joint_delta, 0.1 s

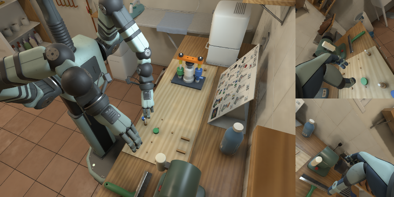R joints 152 28 54 89 67 -23 -32, 537 -189 418, 0 0 -100, 100 0 0, 81, tips 13 -10 103, 18 89 104, 3 90 105, -11 90 102. L joints 154 -11 4 128 -31 5 -35, 420 46 180, 0 0 -100, -62 78 1, 39, tips 13 -14 104, 20 -65 106, 5 -65 105, -8 -34 55. Torso joints 828. Base. Camera 786 -354 883, -44 50 -75, 81 57 -9

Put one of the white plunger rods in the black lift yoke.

R500500500499500499499500 L461509621461600518527501t500500500i500501499m500500500r500500500 B500500500
